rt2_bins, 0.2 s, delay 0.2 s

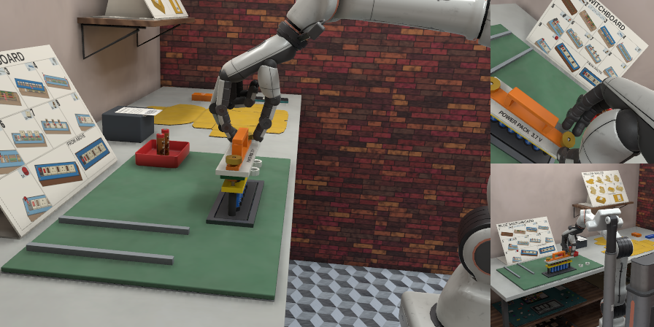R 543 -63 129, 0 0 -100, 100 4 0, 29, tips 21 41 177, 34 92 178, 9 92 178, -14 58 93, -31 56 83. Base. Camera 439 895 368, 10 -95 -30, -99 -12 4

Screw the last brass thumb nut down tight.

0 127 128 128 127 127 124 221 128 130 128 128 126 128 128 126 128 128 128 128 128 128 128 128 128 128
